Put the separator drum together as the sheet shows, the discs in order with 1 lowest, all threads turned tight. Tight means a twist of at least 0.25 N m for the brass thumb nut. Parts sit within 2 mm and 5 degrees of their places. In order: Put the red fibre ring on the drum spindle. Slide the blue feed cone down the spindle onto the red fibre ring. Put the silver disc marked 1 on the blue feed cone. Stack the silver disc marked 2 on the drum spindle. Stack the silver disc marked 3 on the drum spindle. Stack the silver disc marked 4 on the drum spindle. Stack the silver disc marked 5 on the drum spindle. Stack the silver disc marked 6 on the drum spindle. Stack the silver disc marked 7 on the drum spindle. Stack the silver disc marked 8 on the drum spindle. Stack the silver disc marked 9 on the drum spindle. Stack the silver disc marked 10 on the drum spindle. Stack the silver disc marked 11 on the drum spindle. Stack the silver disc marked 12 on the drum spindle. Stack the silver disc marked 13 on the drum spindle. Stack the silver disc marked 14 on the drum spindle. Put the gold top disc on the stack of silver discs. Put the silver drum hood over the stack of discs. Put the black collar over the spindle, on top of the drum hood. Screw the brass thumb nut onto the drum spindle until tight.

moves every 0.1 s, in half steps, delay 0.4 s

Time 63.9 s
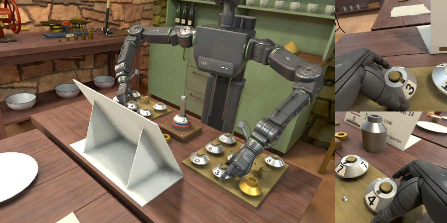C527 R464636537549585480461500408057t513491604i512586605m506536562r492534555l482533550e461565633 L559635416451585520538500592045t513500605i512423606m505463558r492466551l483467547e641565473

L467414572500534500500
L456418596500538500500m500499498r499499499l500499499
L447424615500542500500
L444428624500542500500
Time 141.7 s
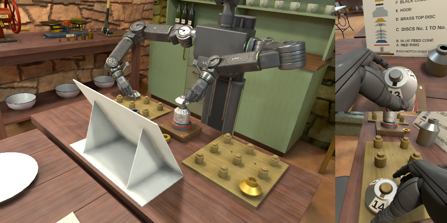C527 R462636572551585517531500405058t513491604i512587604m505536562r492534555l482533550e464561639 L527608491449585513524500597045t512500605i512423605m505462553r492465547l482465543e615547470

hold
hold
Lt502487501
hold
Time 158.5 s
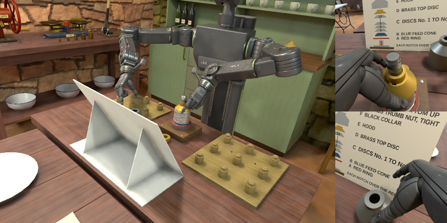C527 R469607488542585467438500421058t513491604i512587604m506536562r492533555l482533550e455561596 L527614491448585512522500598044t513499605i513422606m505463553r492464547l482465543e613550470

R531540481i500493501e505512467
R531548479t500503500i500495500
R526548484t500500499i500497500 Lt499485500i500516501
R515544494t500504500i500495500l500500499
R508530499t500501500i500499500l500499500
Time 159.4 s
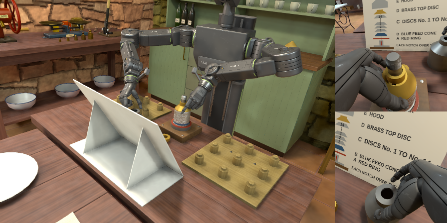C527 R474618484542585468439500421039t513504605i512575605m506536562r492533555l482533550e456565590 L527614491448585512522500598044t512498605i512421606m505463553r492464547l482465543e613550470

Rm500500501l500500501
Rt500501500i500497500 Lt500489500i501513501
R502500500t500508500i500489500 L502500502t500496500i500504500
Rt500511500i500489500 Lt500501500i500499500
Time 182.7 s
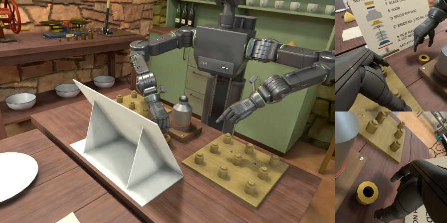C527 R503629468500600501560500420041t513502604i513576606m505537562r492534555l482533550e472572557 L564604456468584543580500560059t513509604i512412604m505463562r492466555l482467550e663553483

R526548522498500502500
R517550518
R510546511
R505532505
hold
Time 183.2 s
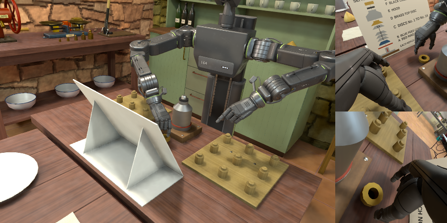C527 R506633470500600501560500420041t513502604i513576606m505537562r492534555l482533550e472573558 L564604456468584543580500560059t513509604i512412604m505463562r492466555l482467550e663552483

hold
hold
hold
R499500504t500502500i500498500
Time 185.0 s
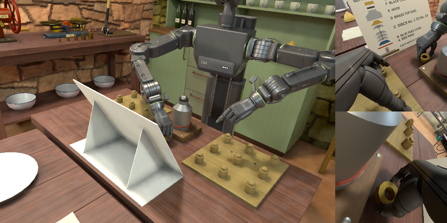C527 R508637472500600500560500420026t513513604i513565605m505537557r492534552l483533547e472575559 L564604456468584543580500560059t513509604i512412604m505463562r492466555l482467550e663552483

R504368536502482500500
R506366538502472500500
R510366539502462500500
R514368540500456500500e497450505 Le498500498
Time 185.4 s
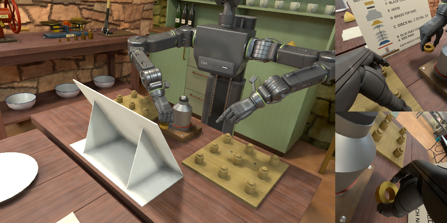C527 R507618476500600500562500422025t513513604i513565605m505537554r492533549l482533545e467565562 L564604456468584543580500560059t513509604i512412604m505463562r492466555l482467550e663552483

R521368543500454500500m500501499r500501499l500501499e502450498
R530372548500454500500e504450497
R540382550502454498500e509456491
R561416551500452498500e510464488
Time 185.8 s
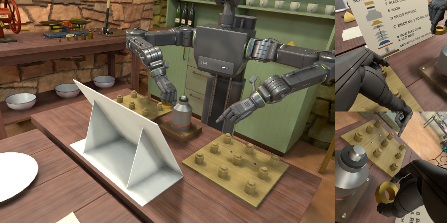C527 R509600481500600500574500432025t513513604i513565605m505537553r491533548l482533544e465558564 L564604456468584543580500560059t513509604i512412604m505463562r492466555l482467550e663552483

R578456547500452498500r500501500l500501500e515468481
R574504535500452500500e518490473
R560540521502456500500e519512469
R536546511502468500500
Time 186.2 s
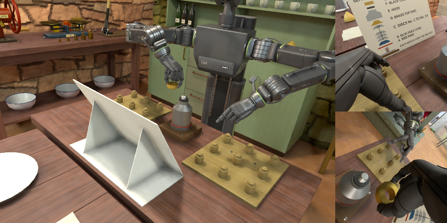C527 R516581488500600500589500455026t513513604i513565605m505538553r492534548l482534543e466550564 L564604456468584543580500560059t513509604i512412604m505463562r492466555l482467550e663552483

R517538505r500501499
R507522505
hold
hold
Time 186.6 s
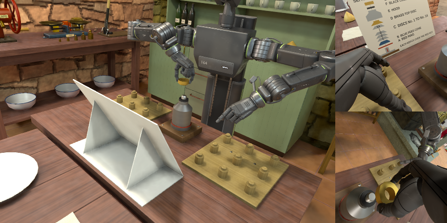C527 R525585491499600500597501474026t513513604i513565605m505538553r492535548l481535543e468550560 L564604456468584543580500560059t513509604i512412604m505463562r492466555l482467550e663552483

hold
hold
R498526502
R499548504
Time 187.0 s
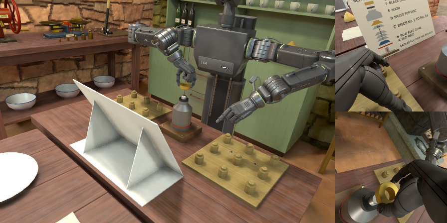C527 R526588492500600500597500478026t513513604i513565605m505538553r492536547l481535543e469551559 L564604456468584543580500560059t513509604i512412604m505463562r492466555l482467550e663552483

R499552504
R499540504
R501526504
R501516504500506500500
R500510502500544500500e485488523
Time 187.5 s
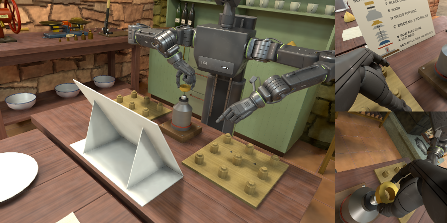C527 R525592492500600501597500478026t513513604i513565605m505538553r492536547l481535543e468554560 L564604456468584543580500560059t513509604i512412604m505463562r492466555l482467550e663552483

R500504502500588502500e476466540
R498500500498622502500
R500500500498638500500e486428539
R500500500496644499500
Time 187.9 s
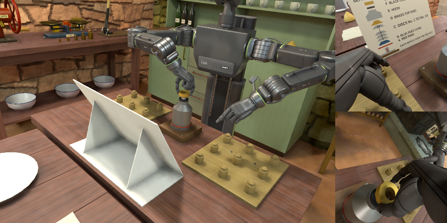C527 R526597492500600501596501472026t513513604i513565605m505538553r492536547l481535543e468556561 L564604456468584543580500560059t513509604i512412604m505463562r492466555l482467550e663552483

R500500500495646497500t500518497
R498498500496648499500
R498498500496650499500e552450441
R498498500496650501500e583416424
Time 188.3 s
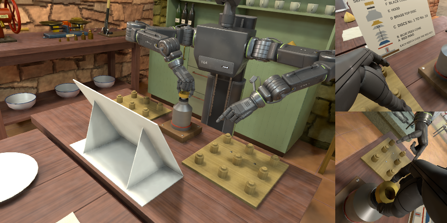C527 R526597492498600502564503423026t514513604i513566605m505538553r492536547l481535543e465546567 L564604456467584543580500560059t513509604i512412604m505463562r492466555l482467550e663552483

R498498500494642503500e609388422
R496498501495606505500e596406441
hold
hold
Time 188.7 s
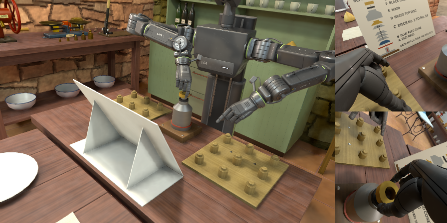C527 R526597491501600503491503400026t513514604i513566605m505538553r492536547l481535543e471537560 L564604456468584543580500560059t513509604i512412604m505463562r492466555l482467550e663552483

hold
R497498505500504500500
hold
hold
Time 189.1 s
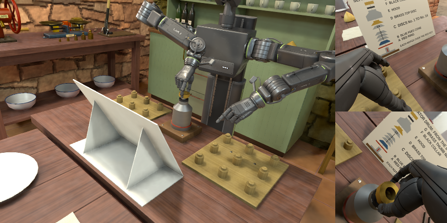C527 R526597491500600500440500420026t512513604i513565605m505538553r492536547l481535543e483526553 L564604456467584543580500560059t513509604i512412604m505463562r492466555l482467550e663552483

R499502504t501514498i501486498e506494499
Rt500505500i500495500e510488498
Rt500499500i500501500
Rt500499500i500501500
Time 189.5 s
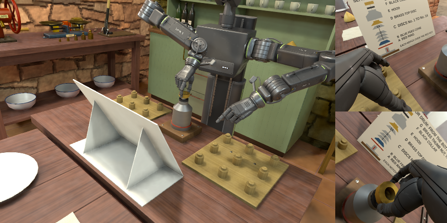C527 R526597491500600500439500421026t513513605i513565605m505538553r492536547l481535543e483526553 L564604456468584543580500560059t513509604i512412604m505463562r492466555l482467550e663552483

R502500510t500498500i500501500e508492499
R507498517t500498500i500502500e509484503
R512498522t500494500i500505500m500500501r500499501l500500501e506490501
R512498528t500490500i500510500m500499505r500498503l500500502e498500502
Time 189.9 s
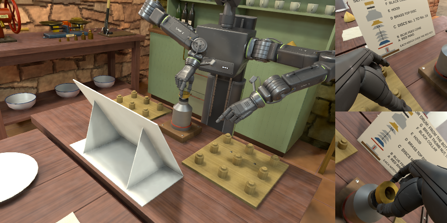C527 R526597491500600500439500421028t513512605i513567606m505538553r492536547l481535543e484524553 L564604456468584543580500560059t513509604i512412604m505463562r492466555l482467550e663552483

R502498538500494500500t500488500i499511499r500499505l500499503
R492498550500486500500t500492500i499508499m500500505l501498505
R484498555500480500500i498503500m500500505r500500502
R488498554500478500500i499499501r500500502l500500502
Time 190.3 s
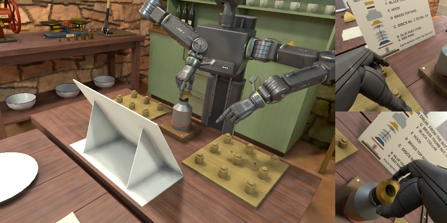C527 R527597493500600500439500421036t513508605i514575605m505538553r492535547l481535544e485522553 L564604456468584543580500560059t513509604i512412604m505463562r492466555l482467550e663552483

R501500548500476500500i499495502m500499503l500500501
R515500542500476500500i500491502r500500502l500500501
R529500530500476500500i501490502r500500502
R539500516502476500500i503490502
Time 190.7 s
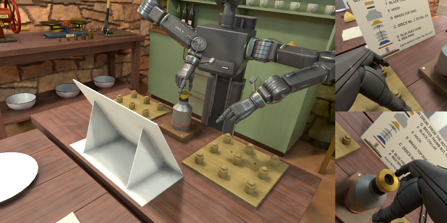C527 R526597500500600500445500417053t513498605i512590603m505537560r492534552l482533548e480522559 L564604456468584543580500560059t513509604i512412604m505463562r492466555l482467550e663552483

R544500499502474500500i504492502r500500502
R546502483502472500500i505495501
R534502468500474500500i505501500e511504482
R519502463500474498500i504505500e504506489
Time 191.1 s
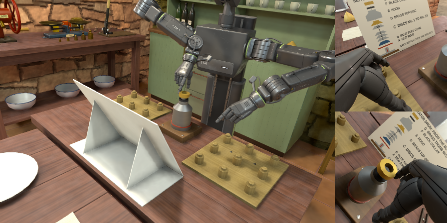C527 R527597506500600500455500411049t513498605i509583604m505536562r492534554l482533549e478522561 L564604456468584543580500560059t513509604i512412604m505463562r492466555l482467550e663552483

R498500462500476498500i502508500
R482500464500476498500i500509499
R465500471500476500500i500509499
R450500479498476500500i498509498
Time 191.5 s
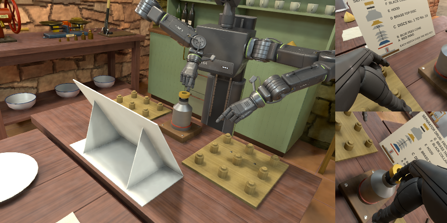C527 R534597504499600500468500405044t513498605i514573606m505536562r492534556l482533549e480522558 L564604456467584543580500560059t513509604i512412604m505463562r492466555l482467550e663552483

R442500493498476500500i497508498
R436498506498478500500i495504498
R440498519500478500500i495499500
R450498532500478500500i496495501e463506560
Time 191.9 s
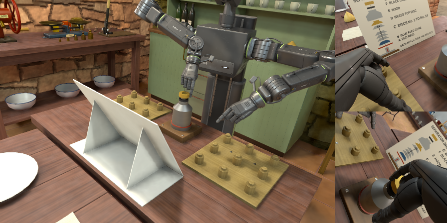C527 R532597498500600501481501402048t513498605i517580606m505536562r492534556l482533549e476524561 L564604456467584543580500560059t513509604i512412604m505463562r492466555l482467550e663552483

R468500539500476500500i497492502e468504556
R482500543500476500500i498490502e475504548
R502500542500476500500i500489503e483502535
R518500538500476500500i502489503
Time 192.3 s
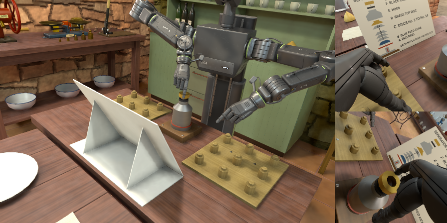C527 R522597499500600500496500400053t513498605i513590603m505536562r492534556l482533549e470526570 L564604456468584543580500560059t513509604i512412604m505463562r492466555l482467550e663552483

R533500527500476500500i503491503
R545502515500474500500i504493502
R546500499500474500500
R540500486502474500500i504503500
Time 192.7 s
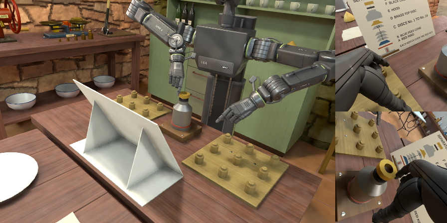C527 R519597505500600500507500400049t513498605i509582605m505536562r492534556l482533549e466527577 L564604456468584543580500560059t513509604i512412604m505463562r492466555l482467550e663552483

R526500474502474498500i503506499
R513500464500476500500i502509499
R496500458500476500500i500511498
R479500457498476500500i500512498e504502489
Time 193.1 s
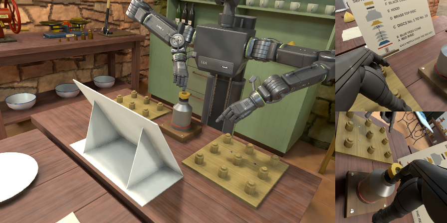C527 R525598506500600500519500402044t513498605i512572607m505536562r492534556l482533549e467526574 L564604456468584543580500560059t513509604i512412604m505463562r492466555l482467550e663552483

R461500459498476498500i499511498
R446500468498478498500i498508498
R440498481498478498500i497503499
R439498495500478500500i496498500
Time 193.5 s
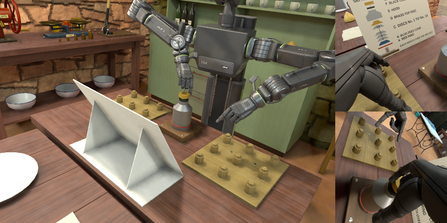C527 R527598500500600501534501406047t513498605i517579606m505536562r492534556l482533549e469527571 L564604456467584543580500560059t513509604i512412604m505463562r492466555l482467550e663552483

R447498510500476500500i496494501
R457498525500476500500i496491502
R473500535500476500500i497489503
R488500542500476500500i499488503
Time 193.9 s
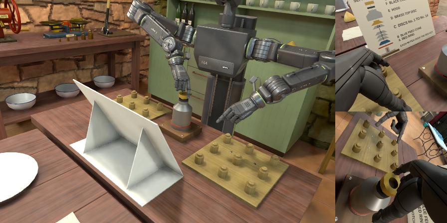C527 R521598496500600500545500411053t513498605i516591603m505536562r492534556l482533549e466529574 L564604456468584543580500560059t513509604i512412604m505463562r492466555l482467550e663552483

R507500543500476500500i502489503
R525502541500474500500i503490502e494508511
R539500532500474500500
R545500515500474500500i503501501
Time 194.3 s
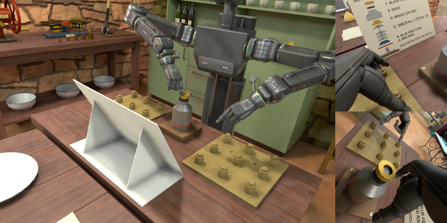C527 R514598499500600500557500418050t513498605i509585604m505536562r492534556l482533549e462534579 L564604456468584543580500560059t513509604i512412604m505463562r492466555l482467550e663552483

R542500498502474500500i503505500
R536502482502474500500i503507500
R523500468500476500500i502510499
R513500455500476500500i500512498
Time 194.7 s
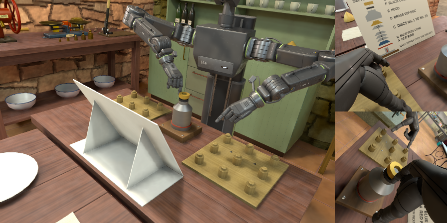C527 R518598504500600500567500426044t513498605i511572606m505536562r492534556l482533549e462535581 L564604456468584543580500560059t513509604i512412604m505463562r492466555l482467550e663552483

R503500443500476500500i499512498
R498500436500478500500i497510498
R494500448500484500500i496505498
Ri496500499
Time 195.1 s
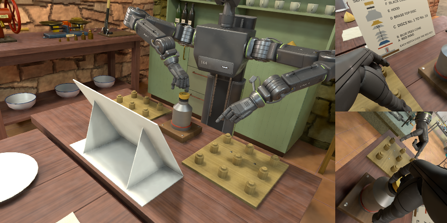C527 R522598501500600500577500436046t513498605i516576607m505536562r492534556l482533549e463538574 L564604456468584543580500560059t513509604i512412604m505463562r492466555l482467550e663552483

Ri498497500
Ri500495501
R500498502i500496501
hold
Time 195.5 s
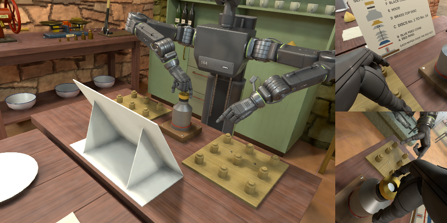C527 R522598492500600501583501444051t513498605i514586604m505536562r492534556l482533549e466542567 L564605456468584543580500560059t513509604i512412604m505463562r492466555l482467550e663552483

R496500501
R478500499498494498500
R457498499498488498500
R445498500500484498500e490520512
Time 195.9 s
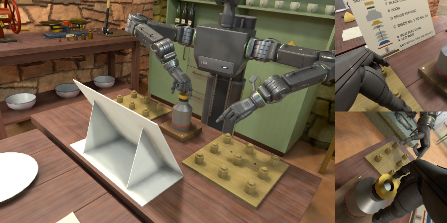C527 R522598492500600501583501444048t513498605i513581605m505536562r492534556l482533549e466542566 L564604456468584543580500560059t513509604i512412604m505463562r492466555l482467550e663552483

R446500506500482500500
R456500517500482500500i501495501
R466500530500482500500i502493502
R480500540500480500500i503492502
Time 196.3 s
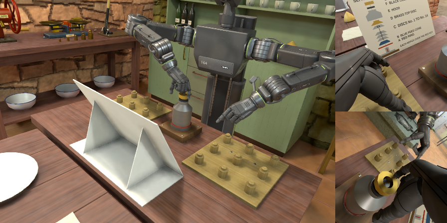C527 R517598491500600500585500448050t513498605i512585604m505536562r492534556l482533549e465544568 L564604456467584543580500560059t513509604i512412604m505463562r492466555l482467550e663552483

R495500547500480500500i504492502
R514502550500478502500i505494502
R527500544500478502500i505500501
R535500529500478502500i504504500
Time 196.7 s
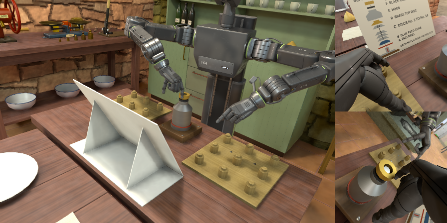C527 R511598493501600500590499456048t513498605i509582605m505536562r492534556l482533549e463546571 L564605456468584543580500560059t513509604i512412604m505463562r492466555l482467550e663552483

R540500512502480500500i502507500
R540500494500480500500i501509499
R537500480500480500500i501510499e523500454
R529500465500480500500i500509498
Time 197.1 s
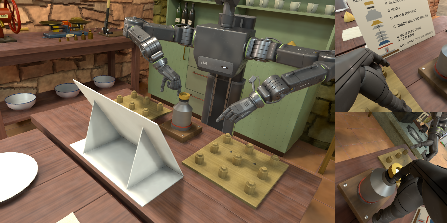C527 R513598500500600500594500466044t513498605i514572607m505536562r492534556l482533549e462547573 L564604456468585543580500560059t513509604i512412604m505463562r492466555l482467550e663552483

R519500453500482500500i499509498
R504500445500482500500i497507498
R491498443500484500500
R476498451498484500500i495498500
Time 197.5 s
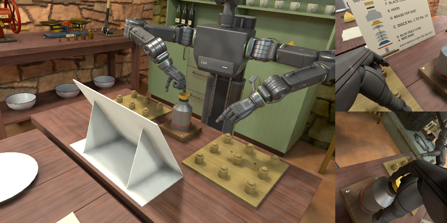C527 R519599498500600500597500477047t513498605i518579607m505536562r492534556l482533549e464548567 L564604456468585543580500560059t513509604i512412604m505463562r492466555l482467550e663552483

R466498463498482500500i495493501
R458500480498482500500i496490501
R457500497500482500500i497488502
R462500514500482500500i499488502e499500504
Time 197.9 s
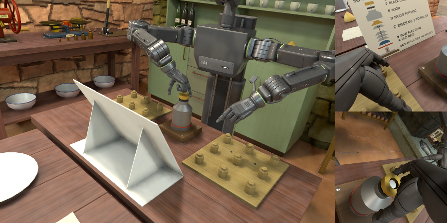C527 R519599489500600501599500487053t513498605i516591603m505536562r492534556l482533549e470550559 L564604456467584543580500560059t513509604i512412604m505463562r492466555l482467550e663552483

R468500529500480500500i502490502e494490511
R480500544500480500500i503492502e489478520
R494500554500478500500
R512498549500478500500
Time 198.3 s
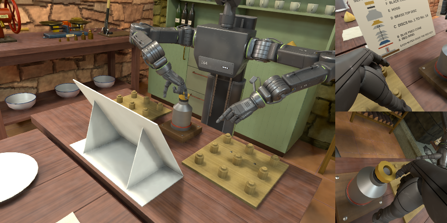C527 R513599486500600500600500495050t513498605i509585603m505536562r492534556l482533549e471551556 L564605456468584543580500560059t513509604i512412604m505463562r492466555l482467550e663552483

R524500539500480502500i503505501
R532500525i502507500
R538500512500492500500i502510500
R542500498i501513499
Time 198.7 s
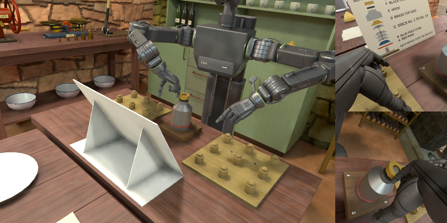C527 R510599492500600500600500505044t513498605i511572606m505536562r492534556l482533549e469549560 L564604456468584543580500560059t513509604i512412604m505463562r492466555l482467550e663552483

R548500484500496500500i500516498
R559500475500490500500i499519496e534500458
R565500474498484500500i497513496e542498447
R555500477498486500500i494515495
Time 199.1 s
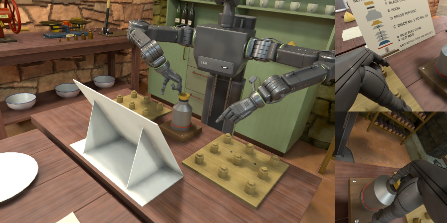C527 R514599496500600500599500512042t513498605i515569607m505536562r492534556l482533549e469548559 L564604456468584543580500560059t513509604i512412604m505463562r492466555l482467550e663552483

Ri495505498
R514498498500496500500i498496501
Ri500493502
hold
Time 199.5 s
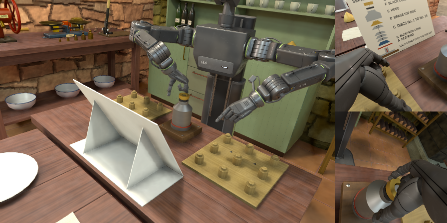C527 R522599493500600500598500518050t513498605i515585605m505536562r492534556l482533549e474548553 L564604456468585543580500560059t513509604i512412604m505463562r492466555l482467550e663552483

hold
Rt500501500i500496501
R498500502t500507499i500491500
Rt500511500i500488500
